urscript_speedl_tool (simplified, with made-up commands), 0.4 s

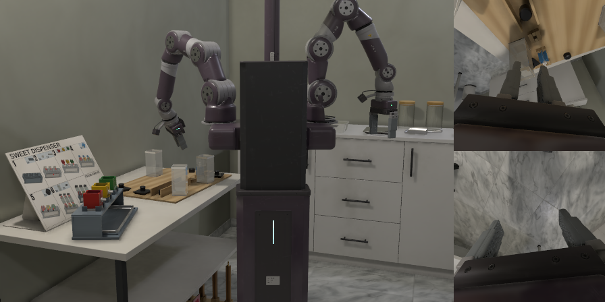R 573 294 1872, 0 100 0, -37 0 93, 94. L -204 394 2231, 29 87 40, -51 -22 83, 30. Base. Camera 592, 0 19 98, 100 1 0

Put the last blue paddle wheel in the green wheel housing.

right: speedl(in_tool([0.000, 0.000, 0.000, 0.00, 0.00, 0.00]), a=5)
right: rq_move(0)
left: speedl(in_tool([-0.161, 0.141, 0.105, 0.18, -0.59, -0.23]), a=5)
left: rq_move(174)
set_base([0.000, 0.000, 0.000])
